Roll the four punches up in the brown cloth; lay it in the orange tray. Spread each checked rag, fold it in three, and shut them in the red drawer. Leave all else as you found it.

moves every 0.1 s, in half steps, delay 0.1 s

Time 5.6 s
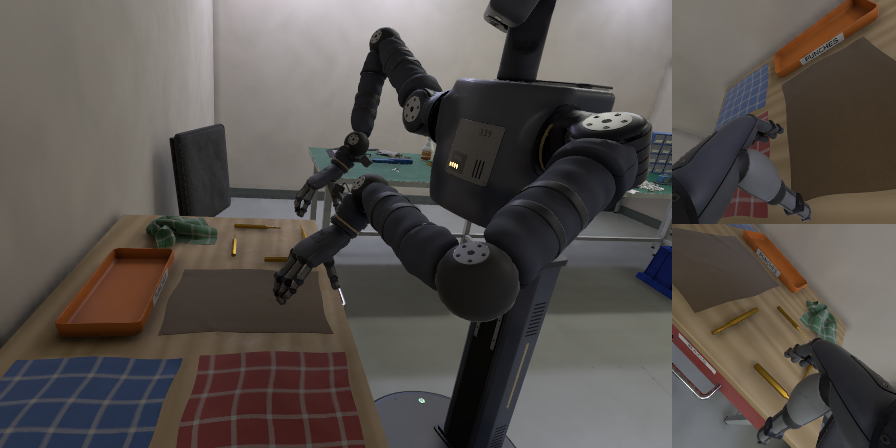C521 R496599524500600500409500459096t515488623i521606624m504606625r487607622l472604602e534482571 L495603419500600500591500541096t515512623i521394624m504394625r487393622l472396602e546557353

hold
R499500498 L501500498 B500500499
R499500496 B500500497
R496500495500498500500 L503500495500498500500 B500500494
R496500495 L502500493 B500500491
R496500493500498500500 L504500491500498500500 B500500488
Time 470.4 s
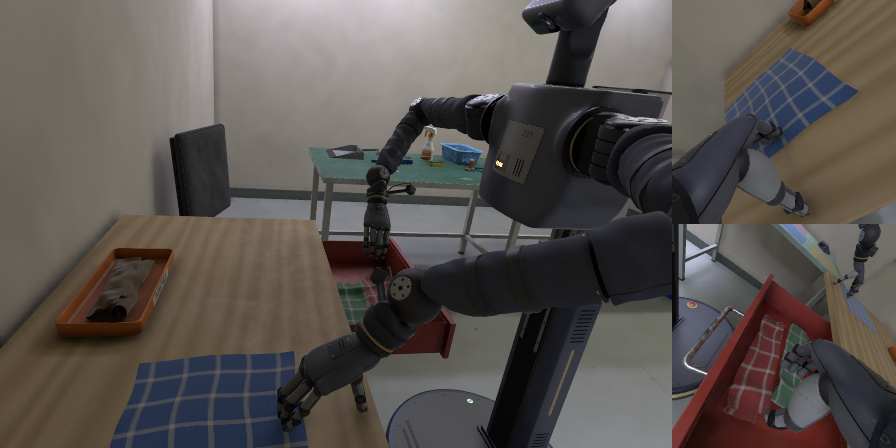C521 R542623517500600497502497400062t515508625i521585626m504585625r487586622l472587609e574529595 L506618361502600500599498516094t515509624i521400626m504398625r488398621l472398604e590528329

L546502509i500496499
L542502507
L524502505i500495498m501501500
L508502502i500499500
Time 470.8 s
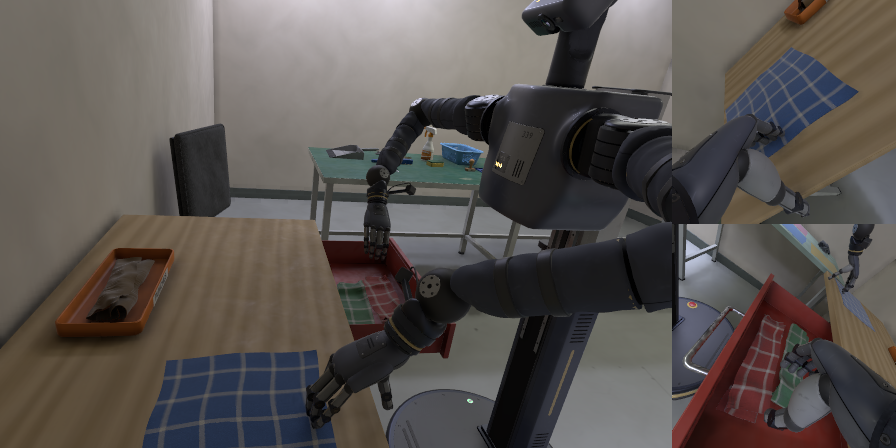C521 R542623517500600497502497400062t515508625i521585626m504585625r487586622l472587609e575529595 L517618363502600500599498516095t515509624i521398626m504397626r488398621l472398604e597528326

hold
hold
L498494500
L496486500
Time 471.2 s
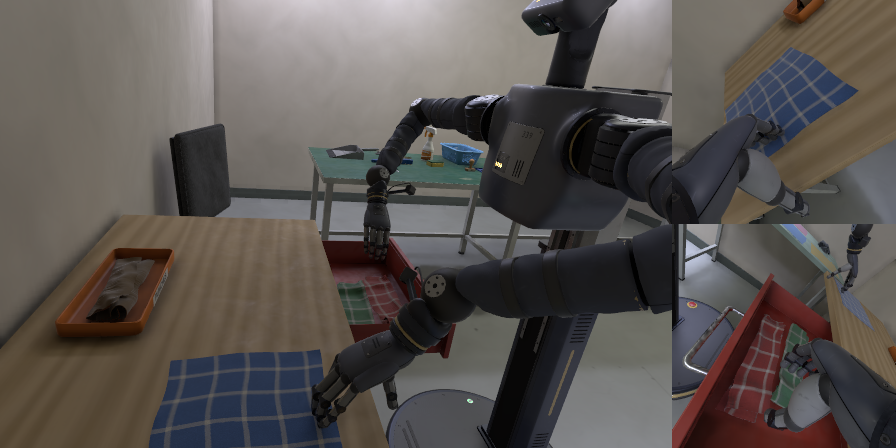C521 R542623517500600497502497400062t515508625i521585626m504585625r487586622l472587609e575529595 L518618363502600500599498516096t515509624i521398625m504397625r488398621l472398604e598528326

L492482502
L486482506
L470482513m500499500
L453484521500500502500
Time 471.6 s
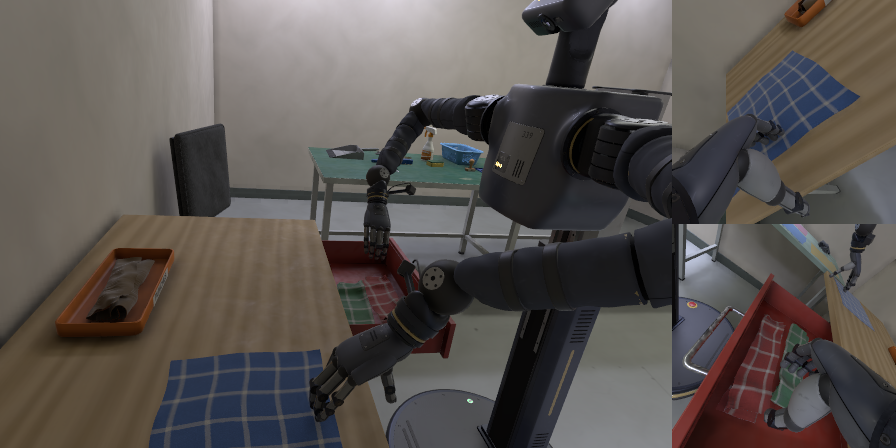C521 R542623517500600497502497400062t515508625i521585626m504585625r487586622l472587609e575529595 L516614364503600500599497516095t515509624i521398625m504398626r488398621l472398604e597527326

L437486532500502502500e437494522
L425488538500502502500e425492530
L419490540500502502500
L421496540500502502500
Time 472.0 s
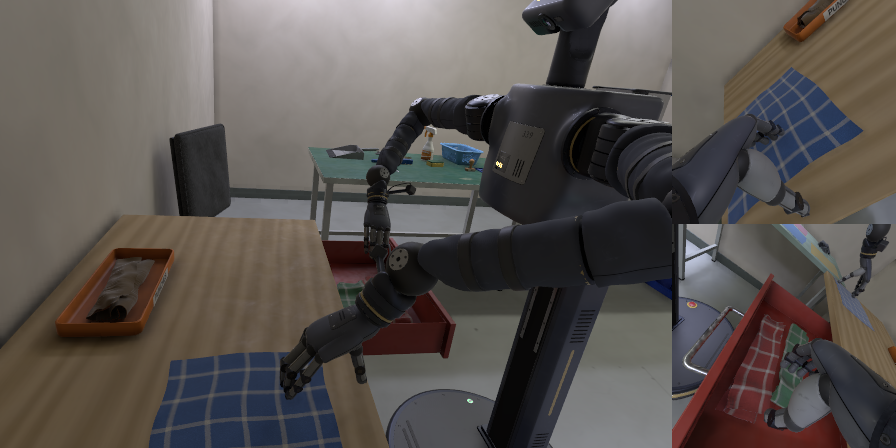C521 R542623517500600497502497400062t515508625i521585626m504585625r488586622l472587609e575529595 L506612369502600500599498515096t515509624i521398625m504397626r488398621l472398604e585526331

L419502540500502502500
L417510538500502504500
L421512536
L431514530e443510550
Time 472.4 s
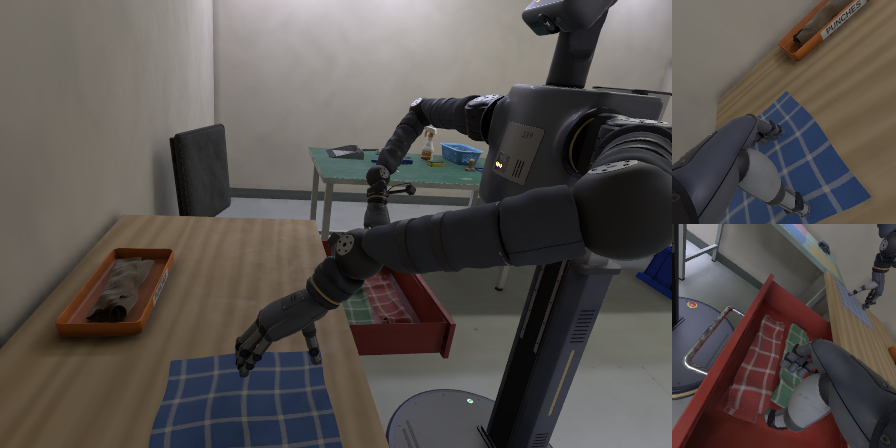C521 R542623517500600497502497400062t515508625i521585626m504585625r487586622l472587609e575529595 L485612379501600500599499513096t515509624i521398625m504397626r488398621l472398604e569528340

L453514521498502502500
L474512511
L488514504500500502500
L492514502
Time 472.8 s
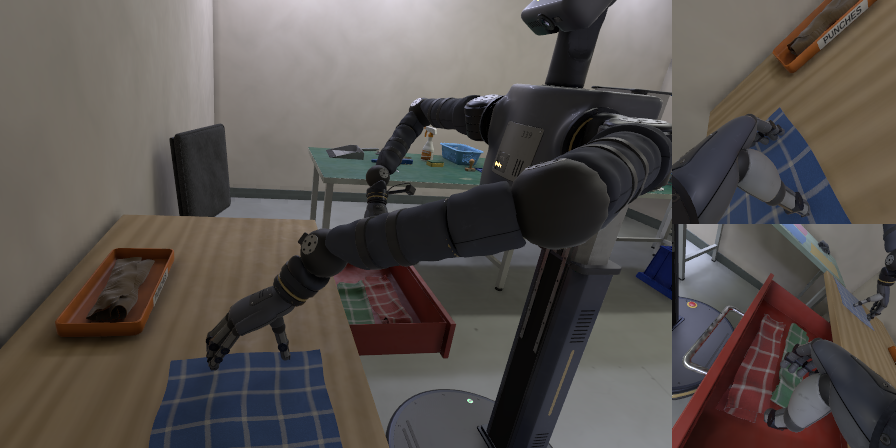C521 R542623518500600497502497400062t515508625i521585626m504585625r487586622l472587609e575529595 L474615384500600499599500512096t515509624i521398625m504397626r488398621l472398604e560530349

L496516502
L496514502
hold
hold
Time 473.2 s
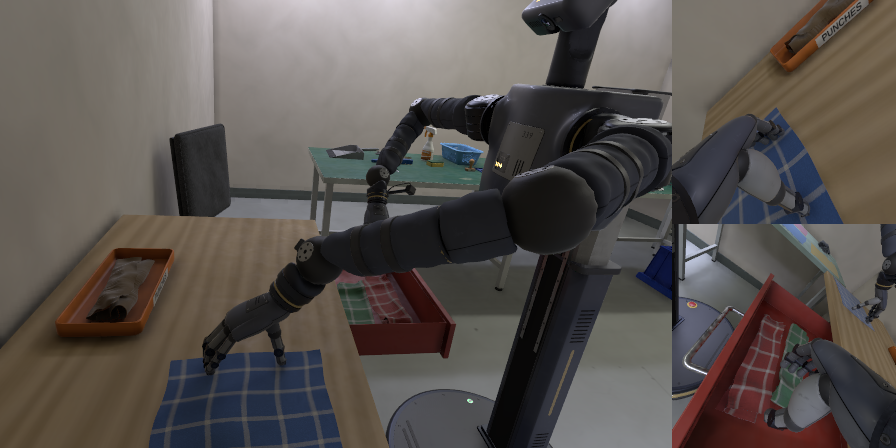C521 R542623517500600497502497400062t515508625i521585626m504585625r488586622l472587609e575529595 L473618384499600500599501512096t515509624i521398625m504398626r488398621l472398604e559532350

L502502500m499500500
hold
L500502502
L500502508
L498502518
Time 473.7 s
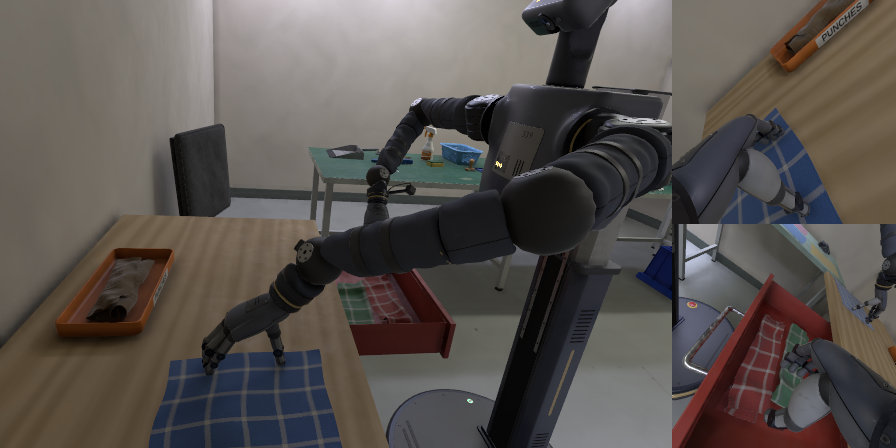C521 R542623517500600497502497400062t515508625i521585626m504585625r488586622l472587609e575529595 L473618385499600500599501512096t515509624i521398625m503397625r488398621l472398604e559533350

L495502528
L495502534m501500499
L495502544500502498500
L493502552e477500529
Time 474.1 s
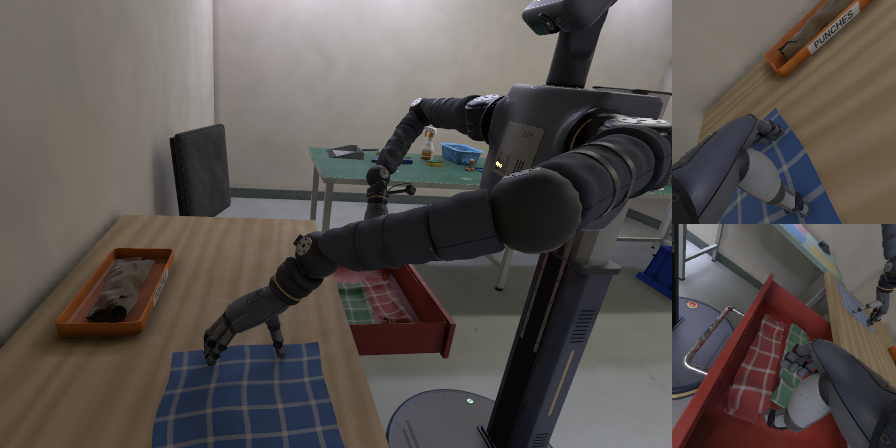C521 R542623517500600497502497400062t515508625i521585626m504585625r488586622l472587609e575529595 L472618390499600500599501512096t515509624i521398625m503397625r488398621l472398604e557533353

L490502564500502500500t501500500m501501500e475502535
L490502572e471504541
L488502578500502500500
L488500582m500500501
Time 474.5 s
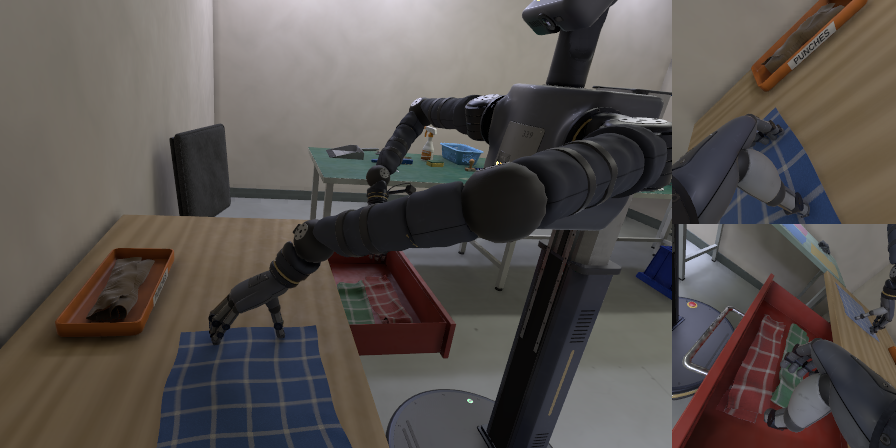C521 R542623517500600497502497400062t515508625i521585626m504585625r487586622l472587609e575529595 L470618403499600500599501511096t514509624i521397625m504398624r488398621l472398604e551534360

L488502582500502500500
L488502580500504500500t501499500e475508555
L490502574e477504555
L492502568e481506551
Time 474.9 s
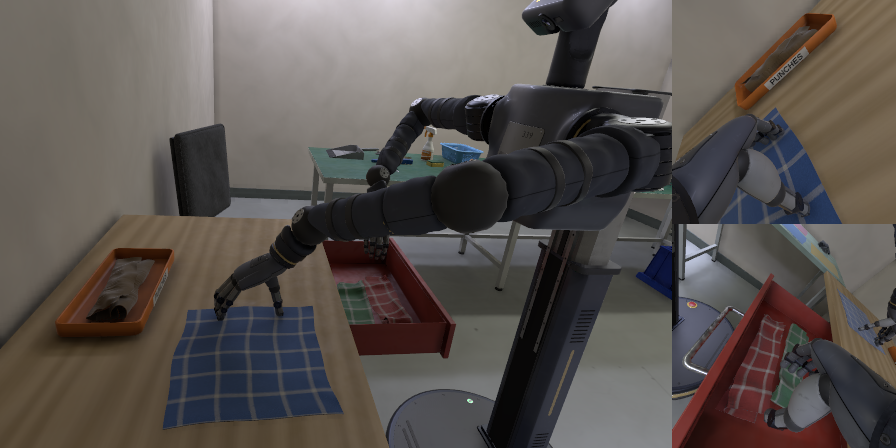C521 R542623517500600497502497400062t515508625i521585626m504585625r487586622l472587609e575529595 L467618423499600500600501509096t515508624i521397625m504397625r488398621l472398604e545536372

L492502564t500501500e485508548
L492502562500502500500m500501501e487508548
L492502560e489508548
L492502558e491508548
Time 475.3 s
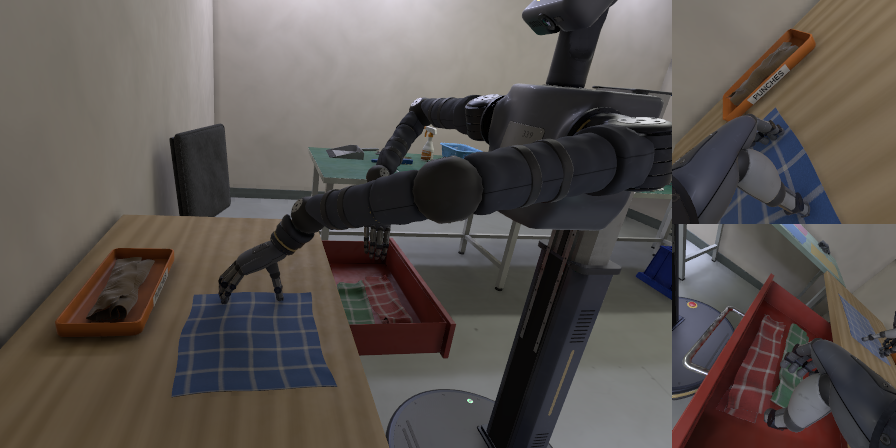C521 R542623517500600497502497400062t515508625i521585626m504585625r487586622l472587609e575529595 L465618437499600499600501508096t515509624i521397625m504397625r488398621l472398604e541538383

L492502556502502498500e491508548
L492502556
L493502554500502500500m501501500
L493502552500502500500
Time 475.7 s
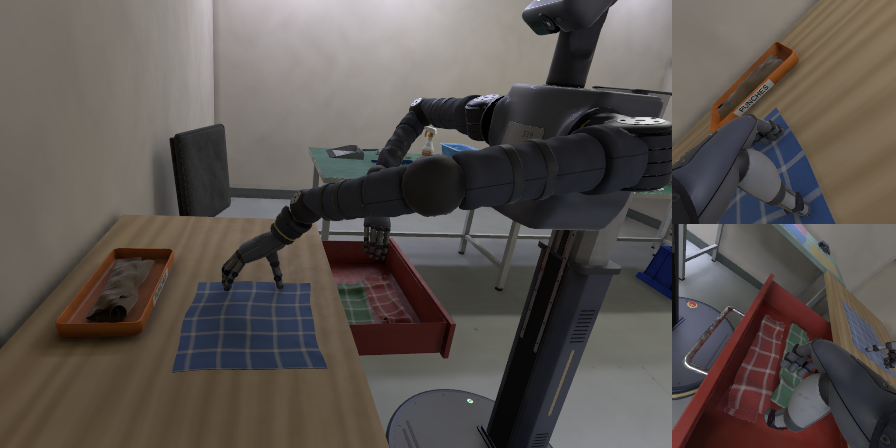C521 R542623517500600497502497400062t515508625i521585626m504585625r487586622l472587609e575529595 L464618449499600500600501507096t515509624i521397625m503397626r488398621l472398604e539539393

L493502550e503526544
L495502548e507530540
L495502544500502500500e507528540
L495502540e507524540
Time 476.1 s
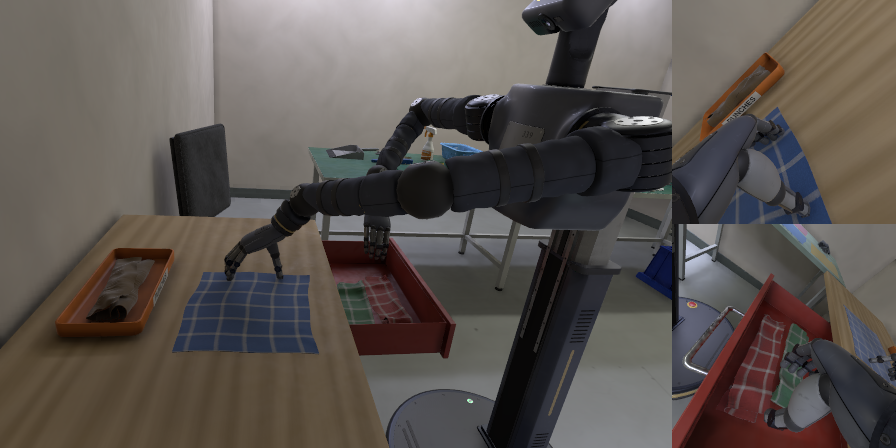C521 R542623517500600497502497400062t515508625i521585626m504585625r488586622l472587609e575529595 L462618460499600500600501506096t515509624i521397625m504398625r488398621l472398604e539544403

L497502524e505516524
L498502508
Lt500499500
hold
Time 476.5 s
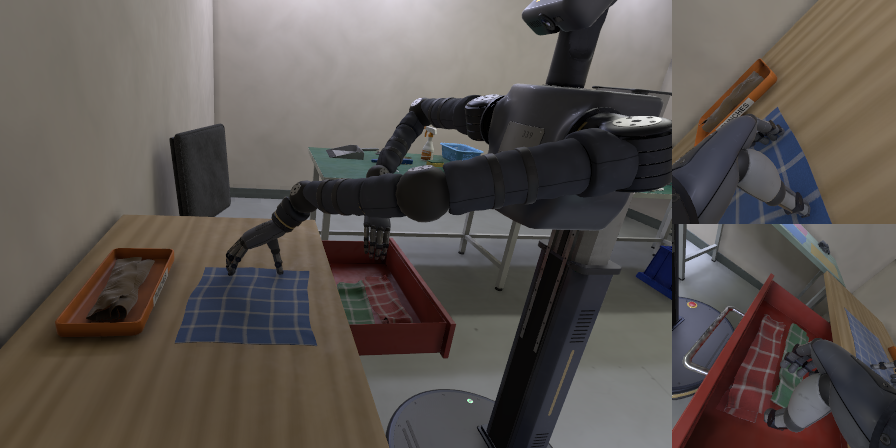C521 R542623517500600497502497400062t515508625i521585626m504585625r487586622l472587609e575529595 L462618464499600500600501506096t515509624i521397625m504398625r488398621l472398604e540547409

R496496500500502500500t500504500i500497500m500496500r500496500l500495500 Lt500494501i500504500m500504500r500505500l500503502
R482480502496508500500i500496500m500495500r500495500l500494500 L500494496t500486501i500512500m500512500r500513500l501509504
R464462503490516502500t500504500m500495500l500494500 L500486496i500512500l501509504
R456456503488520502500t500504500i500495500m500495500r500495500l500496500 L498482494t500489500i500511500m500512500r500512500l501508503e500502488
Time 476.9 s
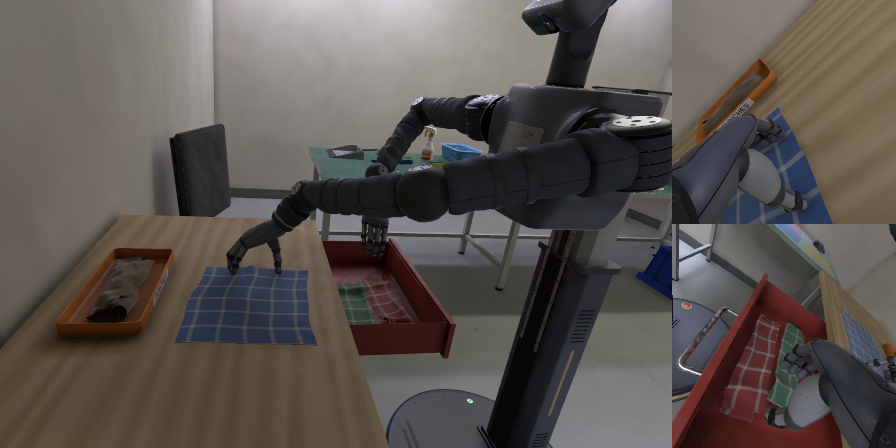C521 R540620518500600495498495400055t515511625i521582626m504581625r488582622l472582609e576528595 L462618464499600500600501506079t515500625i521406626m504405626r488406621l472404606e540547409

R456458501486520502500t500504500i500495500m500496500r500496500 L498482494t500491500i500511500m500512500r500512500l500510502e502506488
R456464499486520502500t500504500 L498484492t500490500i500511500m500512500r500512500l500511501
R456470497488522502500t500501500i500499500 L498484492t500490500i500510500m500506500r500505500l500507501
R456476495486524504500t500507499i500496499m500497499 L498486486i500505500m500505500r500504500l500505500
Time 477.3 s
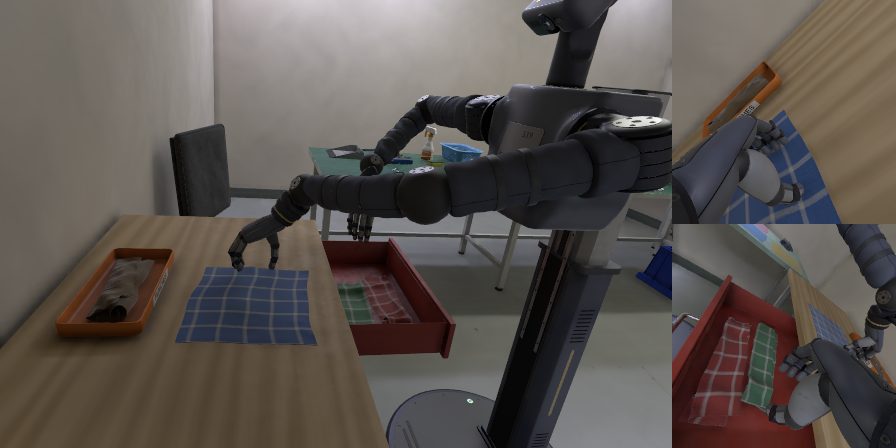C521 R531612517498599486484486402047t515515625i521577626m504577625r488578622l472579609e579526596 L462614463499600500600501506056t515490625i521418626m504418626r488419621l473415609e540547406

R454480493486524504500t500502500i500498500m500499500 L499488480t500498500i500503500l500504500
R454482491484524506500i501500500 L499488470500502500500i500502500m500502500
R454484487482524508500m500501500 L499488458t500493498i500505499m500503499
R454486487484524508500 L499488448t500499500i501500500m500501500
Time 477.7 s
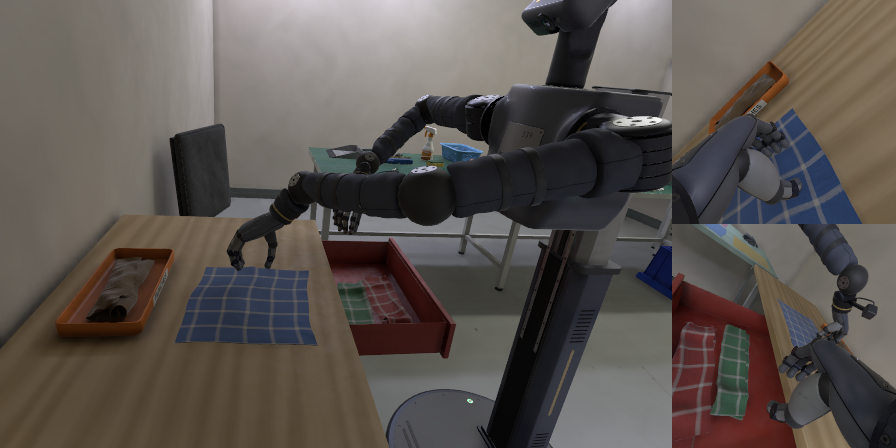C521 R519607515490596475466473410043t515518624i521575625m504576625r488577622l472579609e579526596 L461611458499600500600501505045t515484625i521424626m504423626r488423621l473421609e540546401

R454486487484524508500i500501500 L500490442500502500500i500499500
R454488485484526508500 L500492438
R454490483488526508500 L500492438500504498500t500501500e507490448
R454494483492524508500 L498494444e509488454
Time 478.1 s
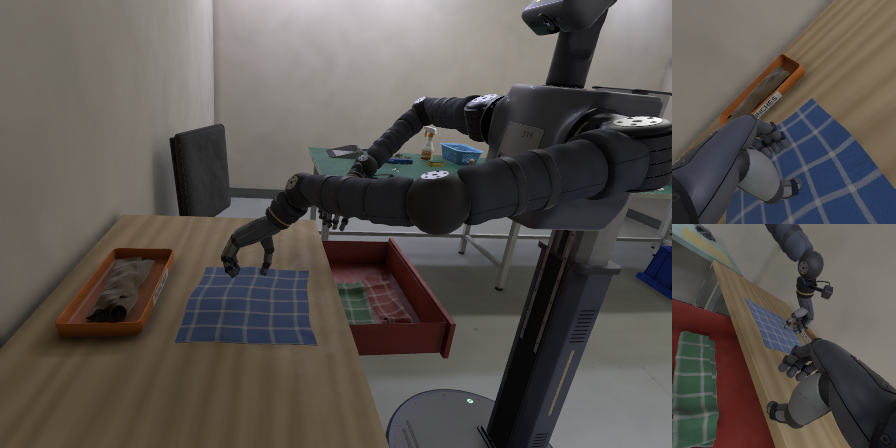C521 R509604512480592466452461422044t515518625i521576625m504576625r488577622l472579609e577528596 L461609445499600500600501504044t515483625i521424625m504424625r488423621l473421609e541545390

R455496481494524506500 L497496448500502500500e509492460
R455498479496526502500 L497498450e511496462
R451496475498526500500 L497498452500502500500e511496464
R447498469502526500500e469542479 L495500452e513498466
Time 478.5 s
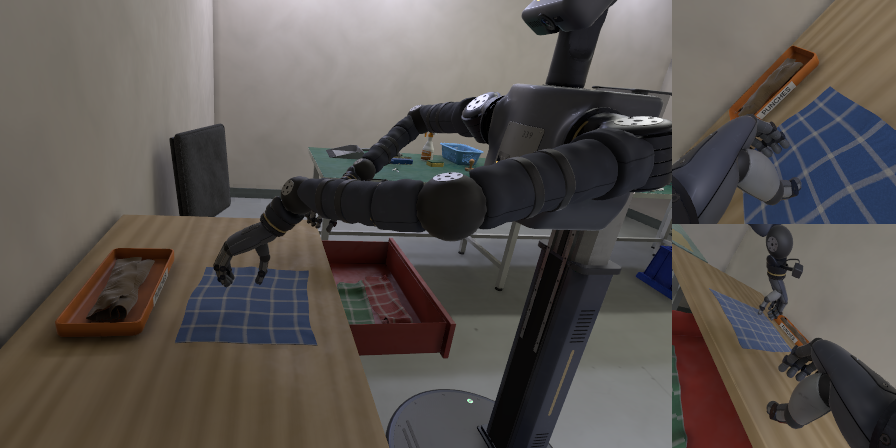C521 R498604508471590468439456434044t515518625i521576625m504576625r488577622l472579609e573535594 L461608434499600500600501502044t515483625i521424625m504424625r488423621l473421609e543543381

R445500463504528498500 L495502450500502500500e513498468
R447504459504528496500 L495502450500502500500e513498470
R445500455504528496500 L495502452500504500500e511498472
R447502451504528494500 L495502454e511498474
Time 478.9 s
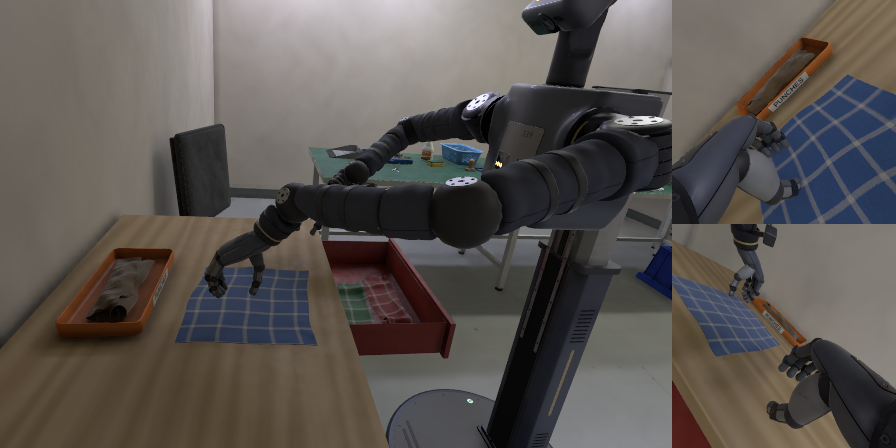C521 R486604500467591476426460447044t515518625i521576625m504576625r488577622l472579609e565544588 L459608423499600500600501500044t515483625i521424625m504424625r488423621l473421609e546543374

R447504449504526492500 L495502456e511498478
R449504449504524492500 L495502462
R451504451506522492500 L495504468500502500500
R453506453506518492500 L497504476
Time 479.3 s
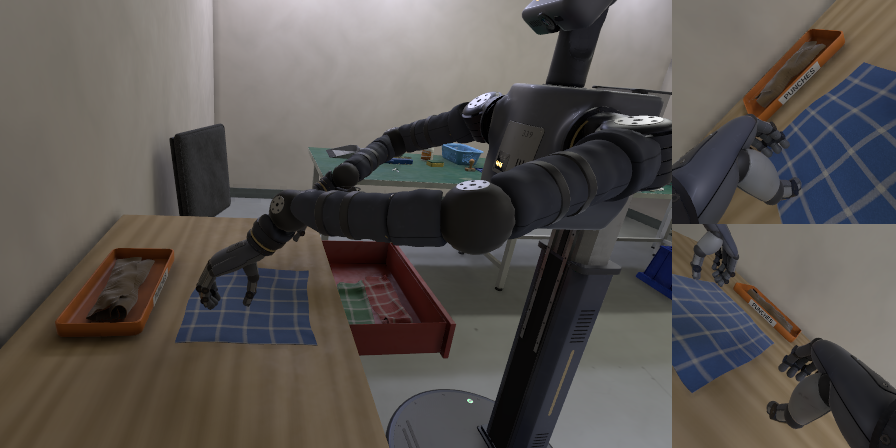C521 R475605489470594485414466461044t515518625i521576625m504576625r488577622l472579609e552553577 L458609414499600500600501499044t515483625i521424625m504424625r488423621l473421609e548542369

R455506455504516492500 L496502482
R459508455504514490500 L496502486
R459508453504514488500 L496504488
R461510453504514486500 L496506490
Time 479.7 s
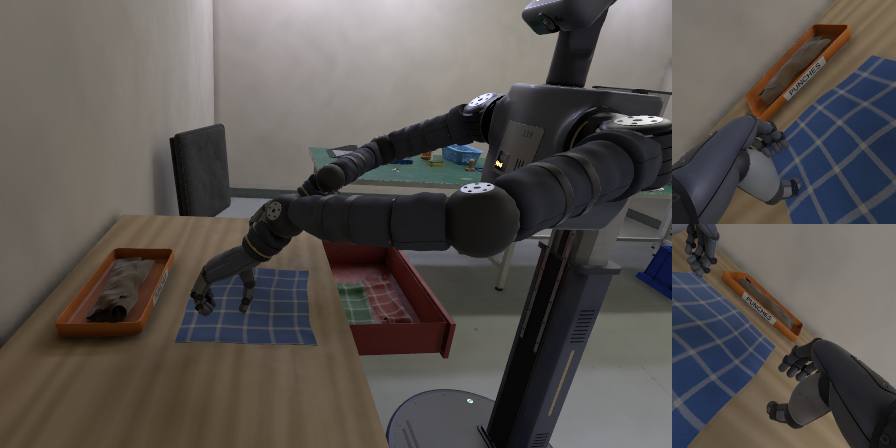C521 R467607480474596491409473469044t515518625i521576625m504576625r488577622l472579609e541558562 L458610410499600500600501498044t515483625i521424625m504424625r488423621l473421609e549543367

R461512453504512484500e456496429 L496506490
R463512453504510484500 L498508492
R465512451504510482500 L498508494
R467516451505508480500 L498508496
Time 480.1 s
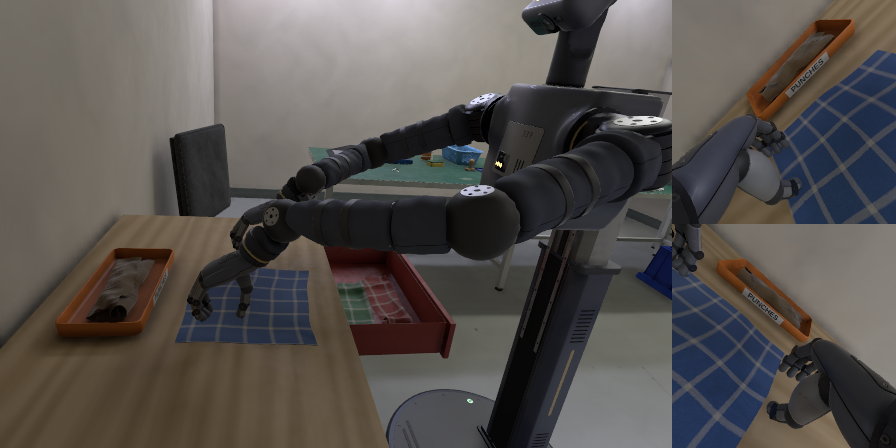C521 R458610469487599497403487478044t515518625i521576625m504576625r488577622l472579609e532558546 L457611408499600500600501498044t515483625i521424625m504424625r488423621l473421609e549543367

R467516453505506480500 L500508498
R479510469502504488500 L500506498
R492502488
R500500500500500500500
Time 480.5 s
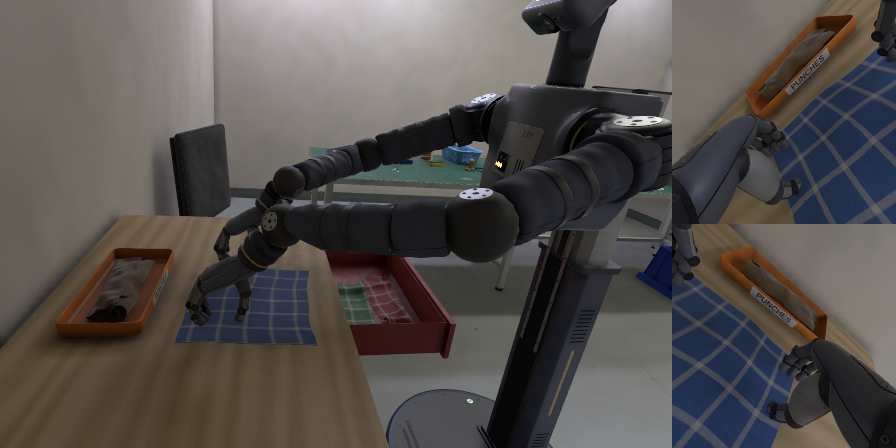C521 R452613461499600500402499482044t515518625i521576625m504576625r488577622l472579609e526556530 L456613407499600500600501498044t515483625i521424625m504424625r488423621l473421609e549544368

hold
hold
hold
hold
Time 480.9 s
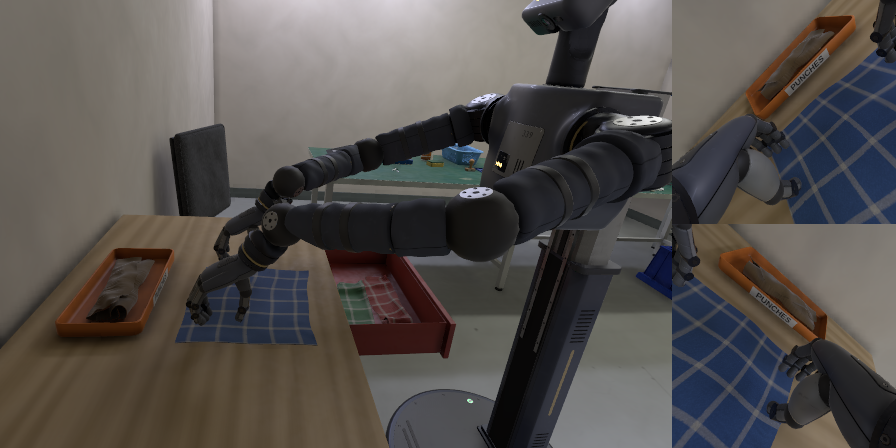C521 R452613461499600500402499482044t515518625i521576625m504576625r488577622l472579609e526556530 L456613407499600500600501498044t515483625i521424625m504424625r488423621l473421609e549544368

L500500500
hold
L500500500
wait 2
R502508500 L502508500
R502516502 L504516498500498500500
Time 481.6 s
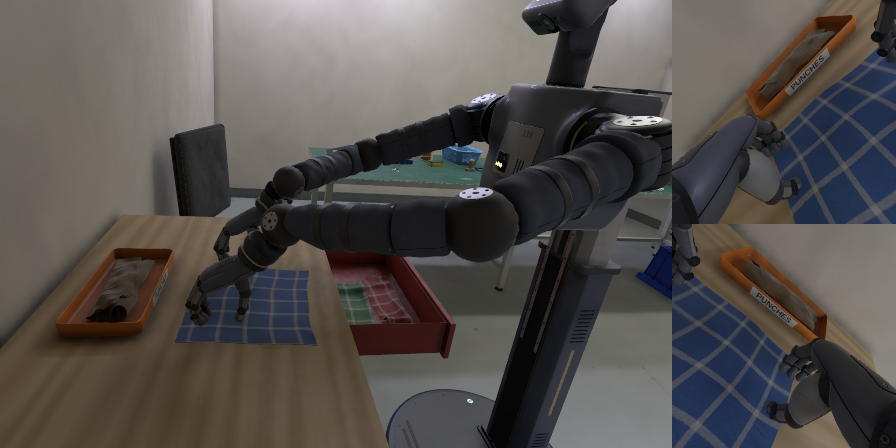C521 R453613461499600500402499482044t515518625i521576625m504576625r488577622l472579609e526556530 L456613407499600500600501498044t515483625i521424625m504424625r488423621l473421609e549544368

R502518500500498500500 L504518498
R500516500 L502514498
R500512500 L502512498
R500510500 L502512500
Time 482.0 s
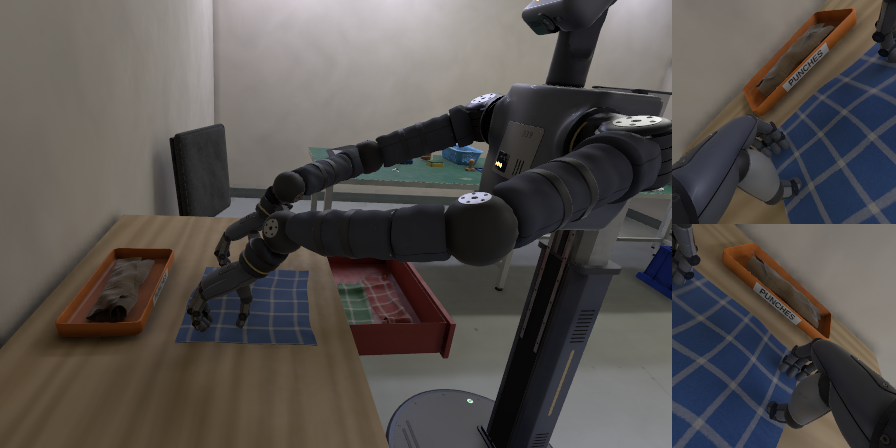C521 R453616461499600500402499481044t515518625i521576625m504576625r488577622l472579609e527558529 L457616407499600500600501499044t515483625i521424625m504424625r488423621l473421609e549546368

R500506500 L502508500
R500506500 L500506500
hold
hold
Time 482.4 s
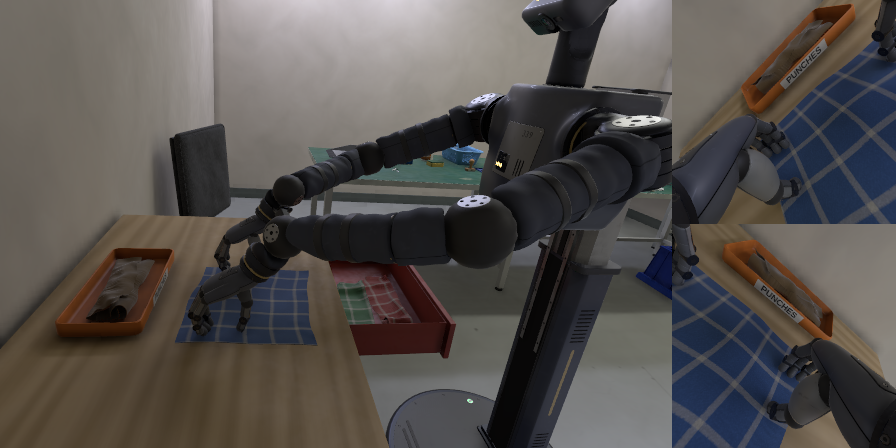C521 R453618461499600500402499481044t515517625i521576625m504576625r488577622l472579609e527559529 L457618407499600500600501499044t515483625i521424625m504424625r488423621l473421609e550547369

hold
Rt500504500i500496500m500496500r500495500l500495500 Lt500495500i500504500m500505500r500504500l500504500
Rt500505500i500495500l500494500 Li500505500r500505500l500505500
Rt500505500i500495500m500496500r500494500l500494500 Lt500495500i500505500m500505500l500505500
Rt500505500i500495500m500496500r500494500l500495500 Lt500495500i500505500m500506500r500505500l500505500
